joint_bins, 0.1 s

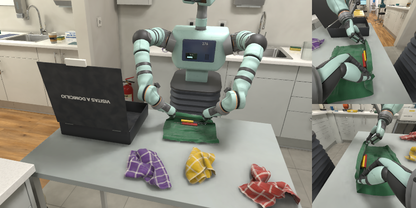R joints 107 31 -141 67 -6 72 95, 470 -98 44, -65 0 -76, 26 94 -22, 0, tips 12 33 106, 14 43 106, 5 38 53. L joints 108 29 -141 66 -5 72 97, 475 81 52, -64 0 -77, -26 94 22, 0, tips 13 -31 106, 15 -42 105, 6 -38 52. Torso joints 251. Base. Camera 1502 36 598, -88 -18 -43, -20 98 1

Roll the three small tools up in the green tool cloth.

125 129 133 124 120 131 132 0 128 128 128 128 128 128 128 128 128 124 128 133 122 121 132 131 1 128 128 128 128 128 128 128 128 128 128 128 128 128
